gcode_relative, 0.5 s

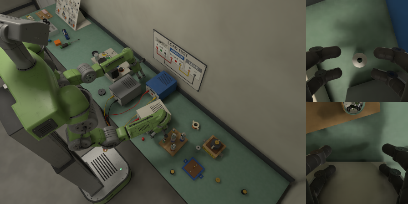R 437 -282 43, 3 15 -99, -98 18 0, 77, tips 18 -46 147, 18 47 147, -18 45 147, -18 -45 147. L 662 150 85, 32 -12 -94, -34 -94 0, 44, tips 18 30 130, 18 -30 130, -18 -30 130, -18 30 130. Base. Camera 30 -678 1245, 38 41 -83, 74 -67 0

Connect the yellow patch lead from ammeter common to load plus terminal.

T1 G91 G1 X-0.9 Y-2.1 Z-0.1 A0.0 B0.0 C0.0 S76.7
T1 M100 (middle) 0.0 0.5 -1.2
T2 G91 G1 X-0.5 Y-1.6 Z0.6 A0.0 B0.0 C0.0 S43.5
M100 (base) -0.1 -0.7 -0.2
